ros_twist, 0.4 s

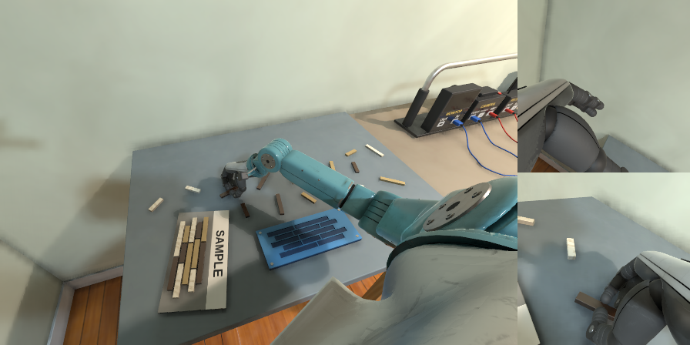R 531 -293 859, 1 38 -93, 100 -8 -2, 1, tips 18 34 106, 19 57 107, 6 44 72. L 461 95 1432, 22 -83 -50, -94 -32 11, 96, tips 15 12 123, 21 -106 124, 4 -106 125. Base. Head -41 44. Camera 116 -53 1407, 54 -47 -70, -65 -76 0

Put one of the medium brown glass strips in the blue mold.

right_twist: {linear: {x: -0.020, y: -0.007, z: 0.039}, angular: {x: 0.00, y: 0.00, z: -0.02}}
right_gripper: {position: 0.000}
right_thumb: {thumb_x: 0.000, thumb_y: 0.003, thumb_z: 0.001}
right_index: {index_x: -0.001, index_y: -0.006, index_z: -0.001}
right_middle: {middle_x: 0.000, middle_y: 0.000, middle_z: -0.011}
left_twist: {linear: {x: 0.000, y: 0.000, z: 0.000}, angular: {x: 0.00, y: 0.00, z: 0.00}}
left_gripper: {position: 0.096}
left_thumb: {thumb_x: 0.000, thumb_y: 0.000, thumb_z: 0.000}
left_index: {index_x: 0.000, index_y: 0.000, index_z: 0.000}
left_middle: {middle_x: 0.000, middle_y: 0.000, middle_z: 0.000}
cmd_vel: {linear: {x: 0.000, y: 0.000}, angular: {z: 0.000}}
head: {pan: 0.00, tilt: 0.00}
